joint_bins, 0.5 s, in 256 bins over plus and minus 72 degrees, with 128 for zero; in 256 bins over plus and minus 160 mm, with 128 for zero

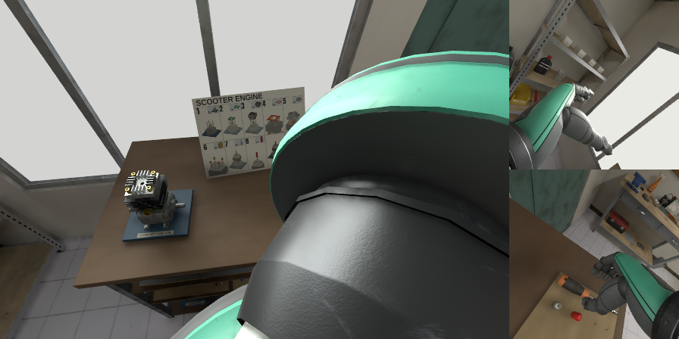R joints -42 24 72 94 18 -87 78, -37 -736 136, 13 1 -99, -71 -70 -10, 49, tips 15 15 124, 21 79 125, 4 79 125, -12 80 122, -28 81 110. L joints -1 24 51 130 78 -65 55, 401 387 520, 63 -77 -9, -78 -61 -14, 96, tips 15 12 123, 21 -106 124, 4 -106 125, -13 -107 122, -28 -104 102. Torso joints 445. Base. Head -54 48. Camera 46 -65 643, 39 -55 -74, -81 -58 0

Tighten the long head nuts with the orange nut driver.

129 128 126 124 126 131 128 132 128 128 128 128 128 128 128 128 128 128 128 128 128 128 128 128 128 128 128 128 128 128 255 128 128 128 128 128 128 128 128 128 128 128 128 128 128 128 128 128 128 128 128 128
